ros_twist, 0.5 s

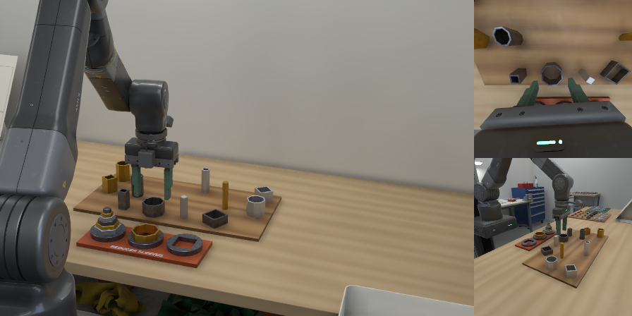R 609 38 866, 0 0 -100, 8 -100 0, 60. Base. Camera -599 -496 1476, 90 25 -37, 28 -96 3

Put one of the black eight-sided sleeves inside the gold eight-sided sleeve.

twist: {linear: {x: 0.017, y: 0.005, z: -0.016}, angular: {x: -0.01, y: 0.00, z: 0.01}}
gripper: {position: 0.060}
cmd_vel: {linear: {x: 0.000, y: 0.000}, angular: {z: 0.000}}
